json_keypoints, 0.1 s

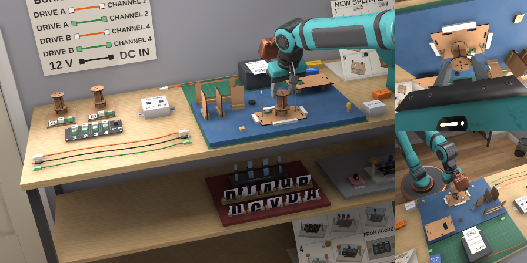R 509 394 105, 32 14 -94, -42 91 0, 47. Camera -995 382 808, 86 17 -48, 15 -99 -8
{"arm": {"points": [470.4, 377.3, 217.8, 522.8, 364.0, 105.6, 494.7, 425.0, 105.3]}}

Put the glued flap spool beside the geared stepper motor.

{"arm": {"points": [469.6, 377.3, 213.4, 519.9, 368.5, 101.1, 496.0, 420.5, 100.9]}}
